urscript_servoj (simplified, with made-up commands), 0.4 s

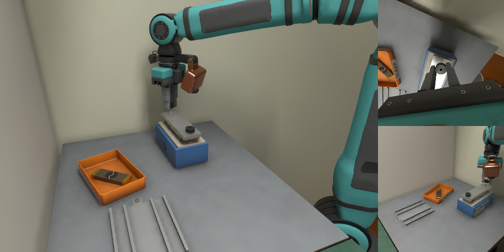R joints 14 -4 105 0 79 -167, 592 -136 131, 0 0 -100, -46 -89 0, 25. Camera 436 609 402, 11 -90 -42, -99 -13 0
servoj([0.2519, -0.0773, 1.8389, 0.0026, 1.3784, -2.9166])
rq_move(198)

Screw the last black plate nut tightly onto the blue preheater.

servoj([0.2545, -0.0773, 1.8448, 0.0049, 1.3743, -2.9374])
rq_move(210)
